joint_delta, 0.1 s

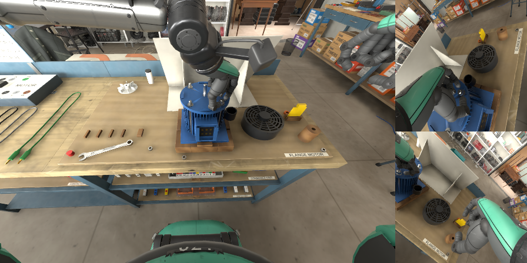R joints 124 95 -77 128 97 -87 25, 382 -328 276, 1 0 -100, 99 17 1, 24, tips 16 20 106, 17 74 107, 7 43 74, -10 40 66, -21 39 60. L joints 122 27 -97 114 83 -59 52, 427 -77 178, -1 0 -100, -74 67 1, 13, tips 17 -27 107, 17 -67 107, 7 -43 74, -10 -40 66, -22 -39 59. Torso joints 228. Base. Head -2 43. Camera 143 -2 413, 63 -2 -78, -3 -100 1

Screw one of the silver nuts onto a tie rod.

R502499502499501498500499t500500500i499500500m500500500r500500499l500500499 L559423473498458370819501t500501500i500500500m500500500r500500501l500500500 T499 B500500500
